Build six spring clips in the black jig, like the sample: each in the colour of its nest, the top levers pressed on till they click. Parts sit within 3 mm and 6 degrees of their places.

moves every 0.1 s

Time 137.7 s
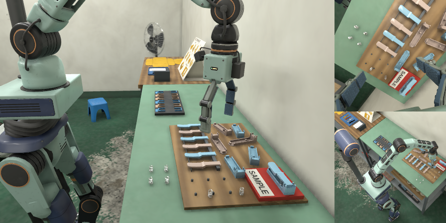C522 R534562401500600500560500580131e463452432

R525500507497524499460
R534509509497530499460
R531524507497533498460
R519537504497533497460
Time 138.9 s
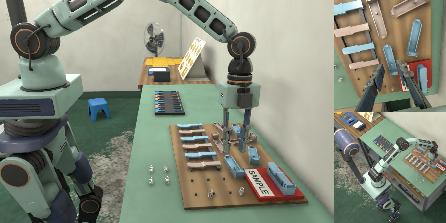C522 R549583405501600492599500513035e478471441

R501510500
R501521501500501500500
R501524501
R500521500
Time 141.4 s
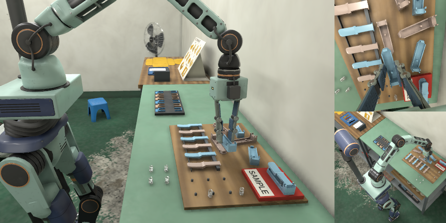C522 R545582419502600491599499516025e474465450

R486500552500492501500
R486500552501490501500
R487500552501488501500
R487500551500486500500
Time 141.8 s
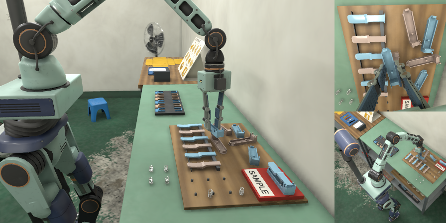C522 R539582445503600492594500533025e469460461

R486499552500486500500
R486500552500486500500
R487500551501485501500
R487500552501485501500
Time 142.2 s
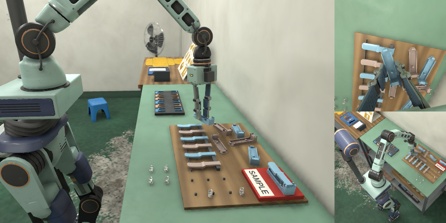C522 R532582467505600493585500553025e463456470

R487500551500486500500
R486500552500486500500
R486500552500485500500
R487500552501485500500
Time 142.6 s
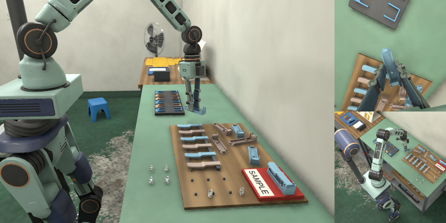C522 R526582490506600494571500570025e458455479

R487500552501486500500
R487500551500486500500
R486500552500485500500
R486500552500485500500
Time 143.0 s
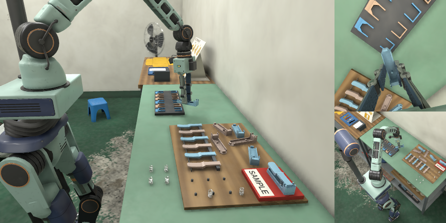C522 R520582513508600495554500584025e454456487

R486500552501485500500
R487501552501486500500
R487500551500486500500
R486500552500485500500
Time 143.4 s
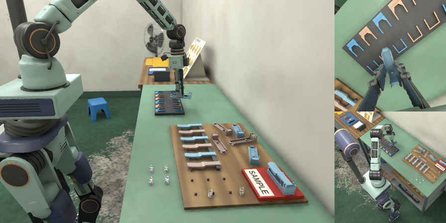C522 R514582535508600497534500594025e451460496

R486500552501485500500
R487501552501486500500
R487500552501486500500
R486500552500486500500
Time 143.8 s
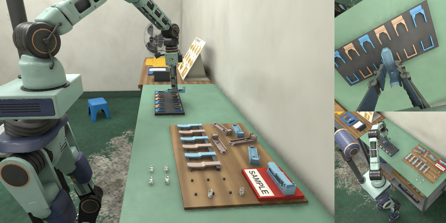C522 R508582558508600499513500599025e449467504

R486500551500488499500
R487501552501490499500
R487502550501492500500
R489505543501495500500
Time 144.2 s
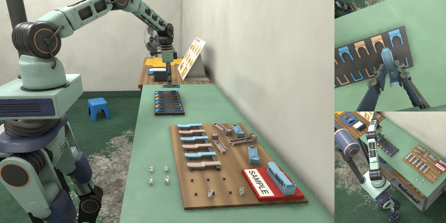C522 R502583580508600500499500600025e447479513

R491509534501496500500
R495513519
R499513507
R500508501
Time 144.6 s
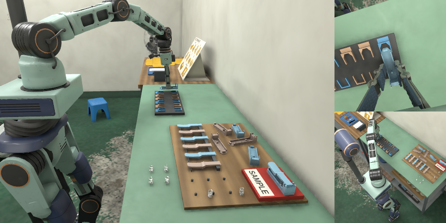C522 R500588587508600501496500600025e447490518

R500502500
hold
hold
R495504499
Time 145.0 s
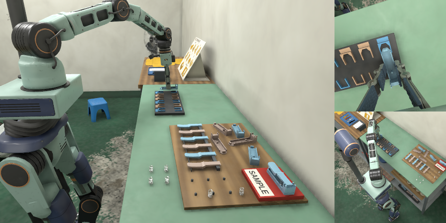C522 R500588587508600501496499600025e447490518

R491508498
R493508499
R498506499
R501505499
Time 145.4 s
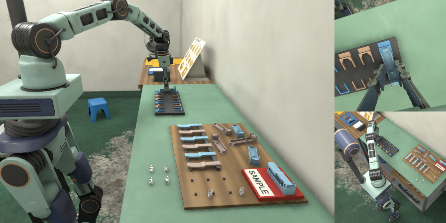C522 R498591587509600501496499600025e445489518

R501505500
R500504500
R499504500
hold
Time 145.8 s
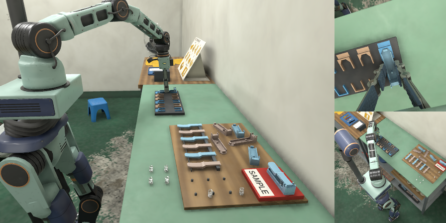C522 R498593587509600501496499600025e446490519

R500501500
hold
hold
R500501500500500500510
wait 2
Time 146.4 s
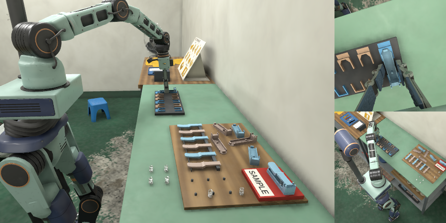C522 R497593587508600501496499600035e446491519

hold
R500494500
R500485500
R504477493
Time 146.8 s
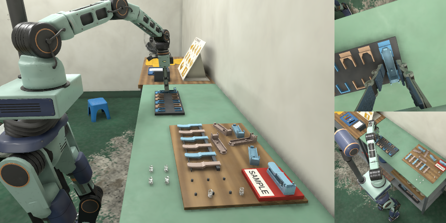C522 R498590587509600501496499600035e445489518

R509475480500501500500
R516479468500504500500
R519490458500507501500
R522498452500510501500
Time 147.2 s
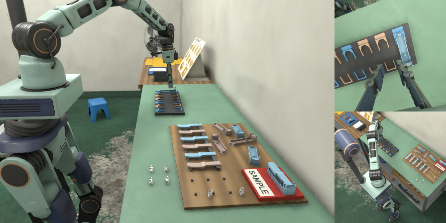C522 R505582571508600501504499600035e447476511

R523500451500513501500
R523499452501516501500
R522500452501517501500
R522500451500517501500
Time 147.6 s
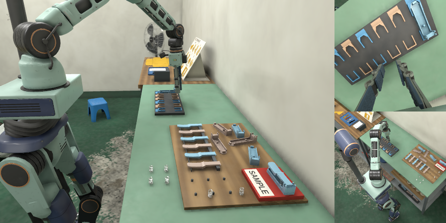C522 R514582553508600501524497597035e452468502

R522500452500516501500
R522499452500517501500
R522500452500517501500
R523500451500517501500
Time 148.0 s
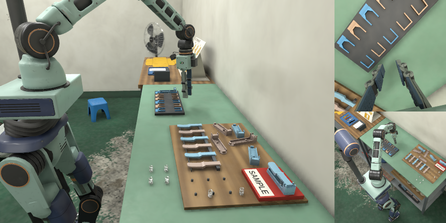C522 R524582532506600500548497588035e457464494

R522500452501517501500
R522500451501517501500
R522500452500516501500
R522500453500516501500
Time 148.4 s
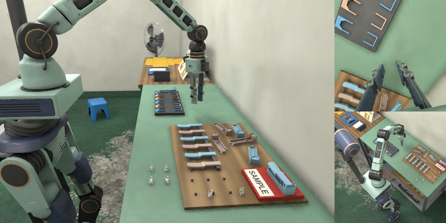C522 R535582508504600500571497571035e462464485

R522500452500517502500
R522500451500517502500
R523500452500517501500
R522500452500516501500
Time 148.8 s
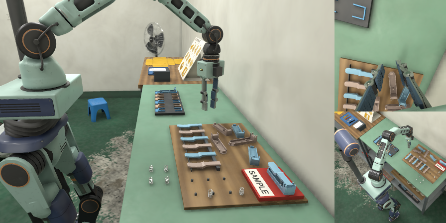C522 R545582487501600500587499550035e469466476

R522501452500513501500
R521501455500510501500
R517503463500507501500
R512506475500504500500
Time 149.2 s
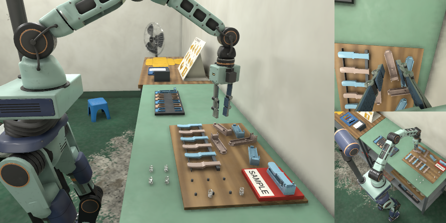C522 R553583469499600500593501538035e475472467

R506511487500502499500
R502510497
R500506500
R500501500
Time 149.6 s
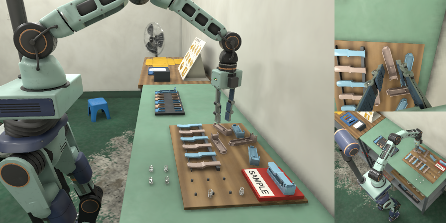C522 R554586467500600500593500537035e477475466

hold
hold
R499507500
R498514500
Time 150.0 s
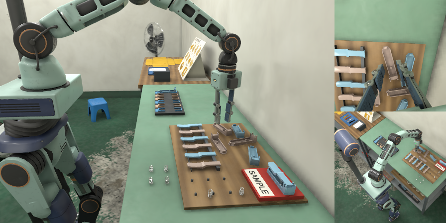C522 R553588467500600500593500537035e477475466

R498517500
R499515500
R500511500
R501507500
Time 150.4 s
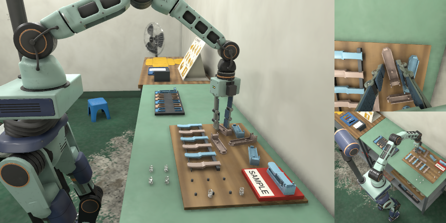C522 R553594467500600500593500537035e479478466

hold
R500502500
R500501500500500500465
hold
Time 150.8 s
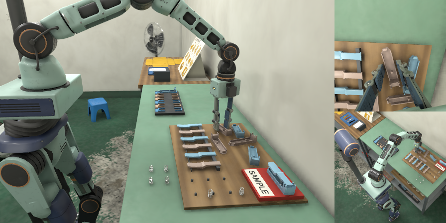C522 R553595467500600500593500537033e479479466

hold
hold
hold
hold
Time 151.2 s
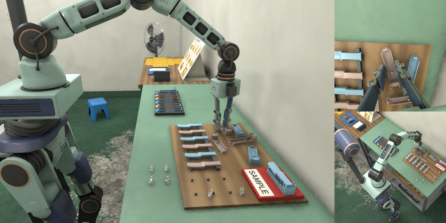C522 R553595467500600500593500537025e479479466

hold
hold
R500490500
R499479502
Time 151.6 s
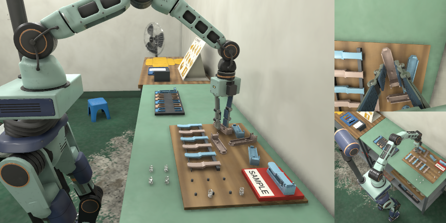C522 R553592467500600500593500537025e478478466

R494472512500499500500
R487472524500498500500
R481482537500494501500
R477493545500490501500
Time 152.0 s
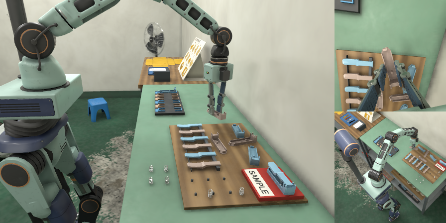C522 R547582479500600500590500543025e473469470

R476500547500486501500
R476500549500482500500
R476500549500481500500
R475500548500481500500
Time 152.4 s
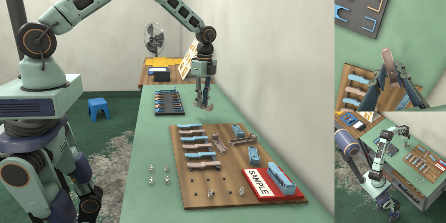C522 R536583500500600500576500565025e466465479

R476500548500481500500
R476499548500480501500
R475500548500480501500
R475501548501481500500
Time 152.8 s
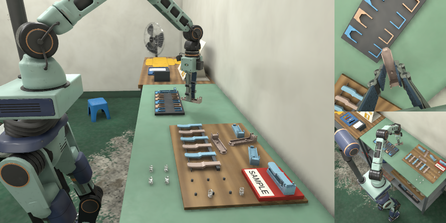C522 R525583521500600500554500584025e461464487

R476500548501481500500
R476500549500481500500
R476500549500480500500
R476500548500481500500
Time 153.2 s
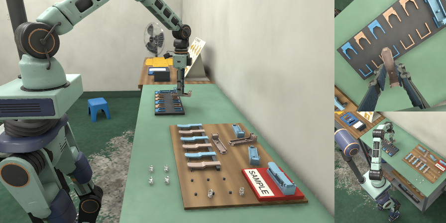C522 R516583540500600500530500595025e456466496

R475500547501481500500
R476500548501482500500
R476500549500484500500
R477502546500488500500
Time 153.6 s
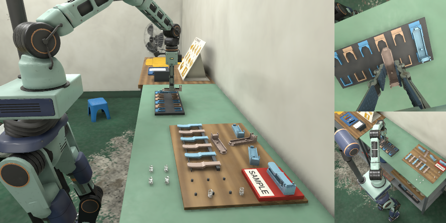C522 R504583563500600500501500600025e452471504

R481508537501493500500
R487515525501496500500
R494517513
R498515504
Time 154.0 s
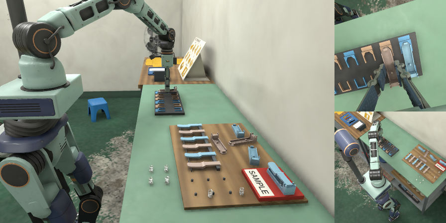C522 R499588573500600500496500600025e450479511

R500508500
hold
hold
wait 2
R501503500
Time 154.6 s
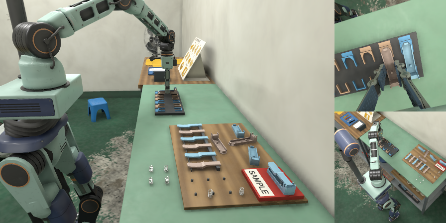C522 R499590573500600500496500600025e450480511

R501506500
R501507500
R500505500
R500504500
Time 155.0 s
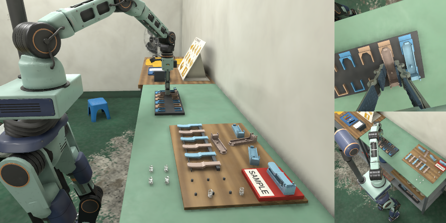C522 R499592573500600500496500600025e451482511

R500504500
R500503500
hold
hold
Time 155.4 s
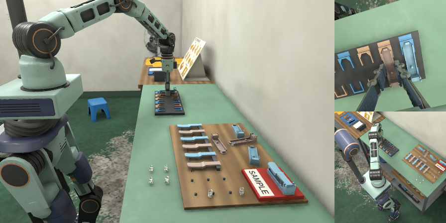C522 R499593573500600500496500600025e451482512

R500501500500500500510
hold
hold
hold
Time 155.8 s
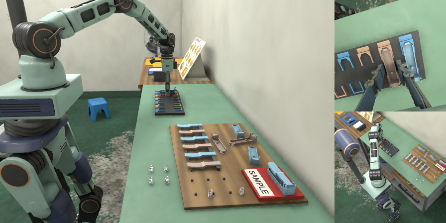C522 R499594573501600500496500600035e451482512

R500494500
R500484500
R503476493
R509473480
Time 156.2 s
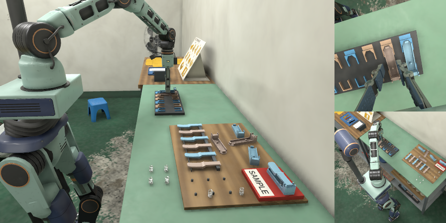C522 R500586571501600501496499600035e450478510

R516478467500499500500
R521489457
R523498452499498500500
R524500450499498499500
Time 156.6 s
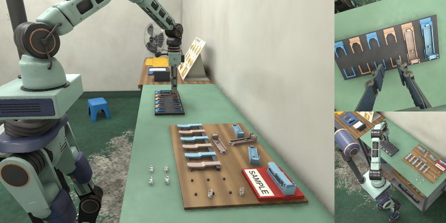C522 R508582554501600501494499600035e454468500

R524500452500497499500
R524500451500497499500
R524500451500497499500
R523500452500497499500
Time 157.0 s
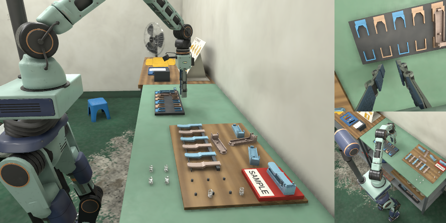C522 R520582530503600501489499599035e459462489

R523500452500497499500
R524500451499497499500
R524500451499497499500
R523500452500497499500
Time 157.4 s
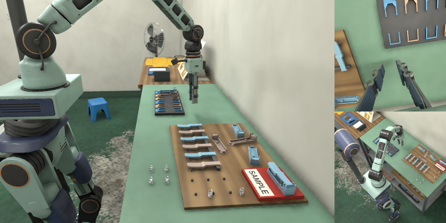C522 R530582509505600501484499599035e464460478

R524500451500497499500
R524499451500497499500
R524500451500497499500
R523500451500497499500
